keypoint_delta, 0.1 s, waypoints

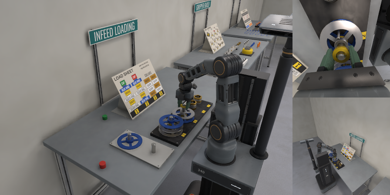R 223 716 1207, 0 100 -1, 83 0 -57, 42. Base. Camera 824, -1 48 88, 100 1 0

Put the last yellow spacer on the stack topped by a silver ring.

R501518501510501492491500506 B500500500
